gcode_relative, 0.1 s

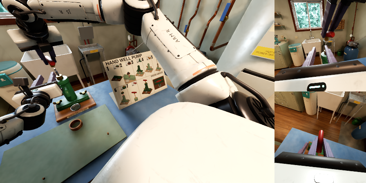R 719 -200 302, 64 -9 -76, -13 -99 0, 22. L 705 -154 241, 88 -47 -2, -47 -88 7, 40. Base. Head -55 40. Camera 119 -69 491, 44 -62 -64, -82 -58 0

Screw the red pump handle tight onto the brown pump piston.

T1 G91 G1 X0.0 Y0.0 Z0.0 A0.0 B0.0 C0.0 S0.0
T2 G91 G1 X-4.1 Y-10.1 Z-4.3 A0.7 B-0.8 C-2.2 S40.2
